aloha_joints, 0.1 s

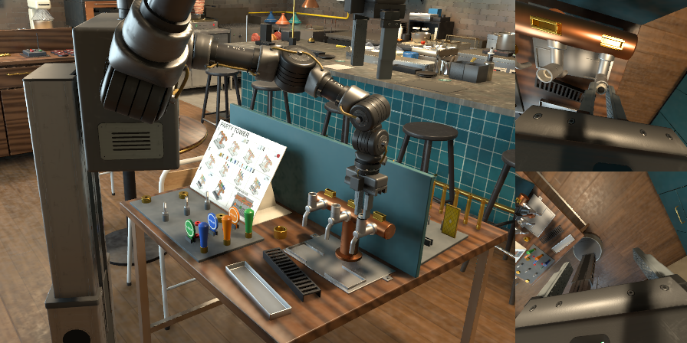R joints -21 147 45 103 -83 52 139, 436 -340 690, 0 0 -100, 0 -100 0, 110. L joints 83 -1 -116 48 -66 12 -9, 623 95 214, 0 0 -100, 47 -88 0, 19. Torso joints 936. Base. Camera 140 -1113 817, 14 92 -36, 99 -15 2
[1.454, -0.017, -2.017, 0.837, -1.157, 0.201, -0.157, 0.18, -0.370, 2.560, 0.783, 1.796, -1.456, 0.899, 2.434, 1.00, 0.936, 0.000, 0.000, 0.000]

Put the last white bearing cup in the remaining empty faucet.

[1.447, -0.017, -2.018, 0.836, -1.151, 0.196, -0.157, 0.14, -0.369, 2.560, 0.783, 1.796, -1.456, 0.899, 2.435, 1.00, 0.936, 0.000, 0.000, 0.000]
